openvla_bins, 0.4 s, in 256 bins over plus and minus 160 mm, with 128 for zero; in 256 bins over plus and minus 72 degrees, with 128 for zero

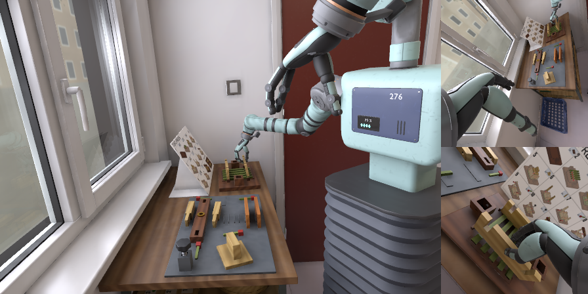R 127 73 1421, 33 92 23, -94 34 -2, 7, tips 14 31 103, 18 51 104, 4 49 102. L 128 -60 417, 8 96 27, 71 13 -69, 81, tips 13 10 103, 18 -89 104, 3 -90 105. Base. Camera 557, -8 -96 -27

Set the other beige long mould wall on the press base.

127 132 131 126 125 127 0 128 128 128 128 128 128 128 128 128 128 128 128 128 128 128 255 128 128 128 128 128 128 128 128 128 128 128 128
